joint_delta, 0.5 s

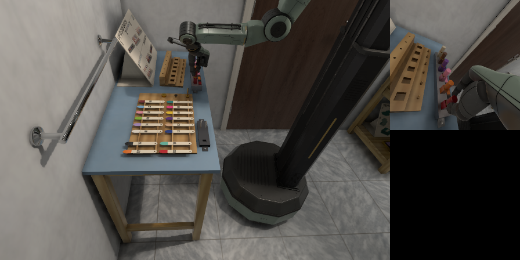R joints -8 16 71 -33 -105 116, 539 -53 861, 0 0 -100, -37 -93 0, 10, tips 20 36 148, 21 75 150, 8 54 75, -13 51 67. Torso joints 811. Base. Camera 396 947 1415, 9 -71 -69, -98 -18 6

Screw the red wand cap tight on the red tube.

R511344700477761067502t499499500i499503500m500500508r500498508 B500500500
